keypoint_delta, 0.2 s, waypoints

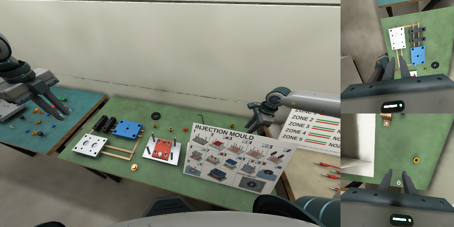R 475 579 391, -1 100 0, 24 0 97, 36. L -436 344 303, 0 100 0, 24 0 97, 17. Base. Camera 1543, 0 74 67, 100 0 0

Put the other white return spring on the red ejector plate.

R559528499502500502502500502 L500500500500500500500500500 B500500500
